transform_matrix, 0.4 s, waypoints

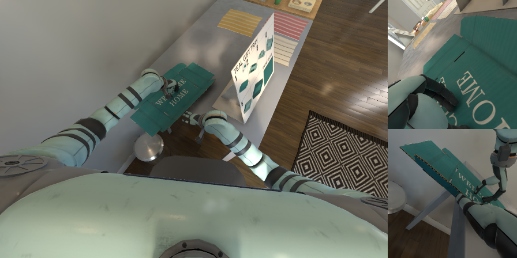R 349 31 815, -1 1 -100, 71 71 0, 24, tips 47 87 63, 23 120 82, 5 126 88. L 538 166 815, 0 0 -100, -89 45 -1, 32, tips 13 -17 104, 17 -62 105, 4 -61 105. Base. Head 6 63. Camera 88 6 1400, 39 4 -92, 10 -100 -1
right matrix: -0.709 0.706 -0.007 0.349 0.706 0.709 0.005 0.031 0.009 -0.001 -1.000 0.815; gripper: 0.024; thumb: 0.047 0.087 0.063; index: 0.023 0.120 0.082; middle: 0.005 0.126 0.088
left matrix: -0.454 -0.891 0.004 0.538 -0.891 0.454 -0.004 0.166 0.002 -0.006 -1.000 0.815; gripper: 0.032; thumb: 0.013 -0.017 0.104; index: 0.017 -0.062 0.105; middle: 0.004 -0.061 0.105
base: 0.000 0.000 0.000
head: 0.099 1.100

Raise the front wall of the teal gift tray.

right matrix: -0.707 0.707 -0.005 0.370 0.707 0.707 0.007 0.042 0.009 0.002 -1.000 0.832; gripper: 0.026; index: 0.023 0.121 0.080; middle: 0.003 0.129 0.086
left matrix: -0.454 -0.891 0.000 0.537 -0.891 0.454 -0.002 0.167 0.001 -0.001 -1.000 0.806; gripper: 0.030; thumb: 0.014 -0.019 0.104; index: 0.018 -0.062 0.105; middle: 0.004 -0.062 0.105
